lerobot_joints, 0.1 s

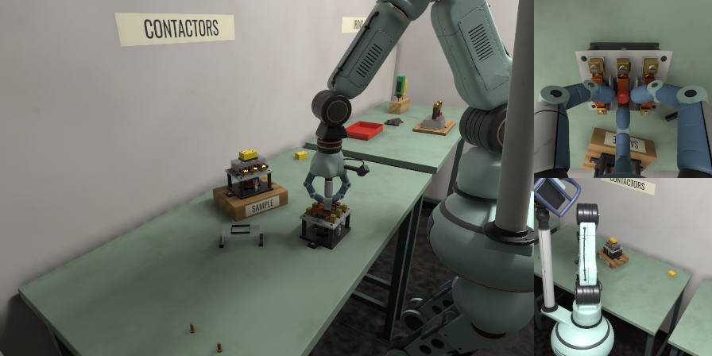R joints -40 18 123 -10 34 -11, 294 251 92, 0 -2 -100, 52 85 -1, 22, tips 0 -19 133, 16 9 132, -16 9 132. Torso joints 286. Base. Camera -38 963 512, 54 -74 -41, -81 -58 -3
{"j1.pos": -40.0, "j2.pos": 17.9, "j3.pos": 123.1, "j4.pos": -10.0, "j5.pos": 34.5, "j6.pos": -10.6, "grip.pos": 15, "thumb_x.pos": 0.0, "thumb_y.pos": -19.0, "thumb_z.pos": 132.7, "index_x.pos": 16.5, "index_y.pos": 9.4, "index_z.pos": 132.4, "middle_x.pos": -15.8, "middle_y.pos": 9.2, "middle_z.pos": 132.3, "t1.pos": 285.8, "forward.pos": 0.0, "left.pos": 0.0, "turn_left.pos": 0.0}

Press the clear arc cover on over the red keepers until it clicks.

{"j1.pos": -40.0, "j2.pos": 16.9, "j3.pos": 122.5, "j4.pos": -9.6, "j5.pos": 36.0, "j6.pos": -11.0, "grip.pos": 18, "thumb_x.pos": 0.0, "thumb_y.pos": -22.0, "thumb_z.pos": 132.7, "index_x.pos": 19.1, "index_y.pos": 11.1, "index_z.pos": 132.3, "middle_x.pos": -18.9, "middle_y.pos": 10.8, "middle_z.pos": 132.3, "t1.pos": 285.8, "forward.pos": 0.0, "left.pos": 0.0, "turn_left.pos": 0.0}
